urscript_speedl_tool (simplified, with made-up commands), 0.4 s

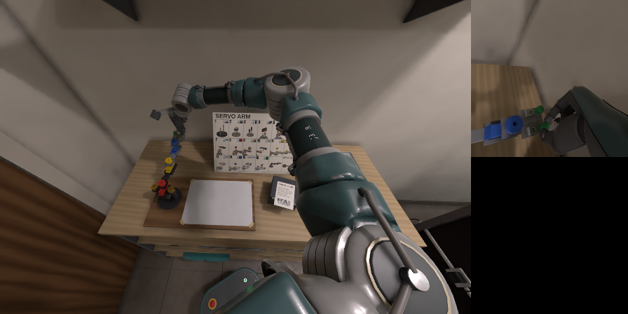R -245 465 539, 0 100 -1, -66 1 75, 3, tips 15 33 124, 16 58 125, 7 45 63, -11 43 56, -22 42 51. Base. Head -29 50. Camera 685, 0 77 64, 100 0 0

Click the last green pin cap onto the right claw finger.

speedl(in_tool([0.000, -0.001, 0.005, 0.00, 0.00, 0.00]), a=5)
rq_move(255)
set_thumb([0.000, 0.000, 0.000])
set_index([0.000, 0.000, 0.000])
set_middle([0.000, 0.000, 0.000])
set_ring([0.000, 0.000, 0.000])
set_little([0.000, 0.000, 0.000])
set_base([0.000, 0.000, 0.000])
set_head([0.00, 0.00])
